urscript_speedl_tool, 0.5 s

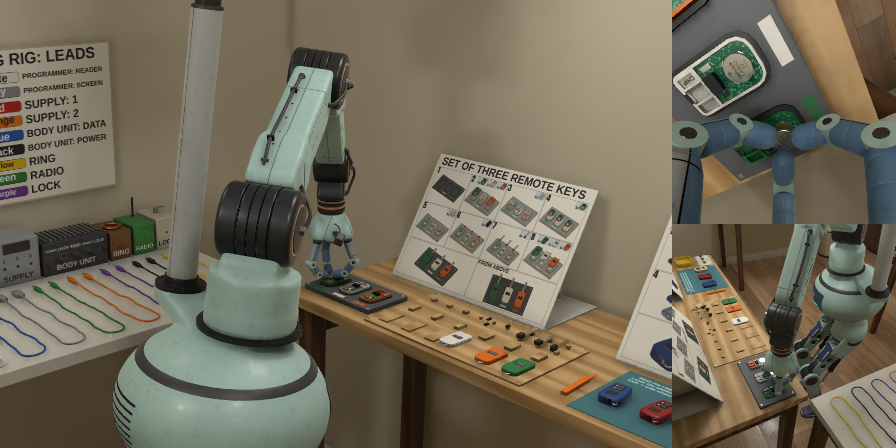R -1 746 1999, 0 100 0, -95 0 31, 14, tips 0 -15 133, 13 8 132, -13 7 133. Base. Camera 770, 0 30 95, 100 -2 0

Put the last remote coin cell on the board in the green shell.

speedl(in_tool([0.000, 0.000, 0.017, 0.00, 0.00, 0.00]), a=5)
rq_move(255)
set_thumb([0.000, 0.000, 0.000])
set_index([0.000, 0.000, 0.000])
set_middle([0.000, 0.000, 0.000])
set_base([0.000, 0.000, 0.000])
